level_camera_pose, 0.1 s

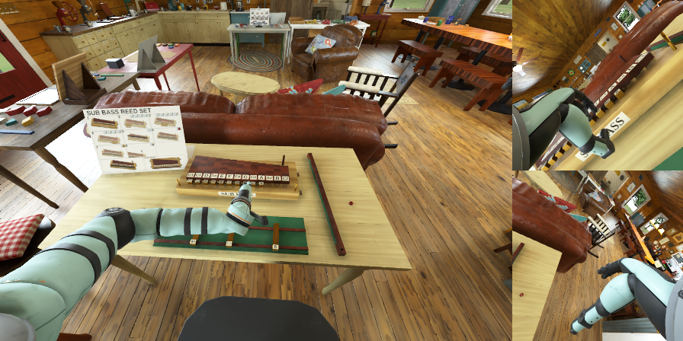R 476 140 321, 0 100 0, 53 0 85, 81, tips 13 -10 103, 18 89 104, 3 90 105. L -33 570 407, 2 90 44, -3 44 -90, 22, tips 13 -14 90, 14 -61 92, 6 -36 62. Base. Camera 1449, 0 73 69, 100 0 0
R619535330500600500553500585081t500500500i500500500m500500500 L492642352502590544497544410022t500500500i500500500m500500500 B500500500

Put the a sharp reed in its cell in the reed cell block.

L481644344501592539498539408017t501496500i500502500m499500500
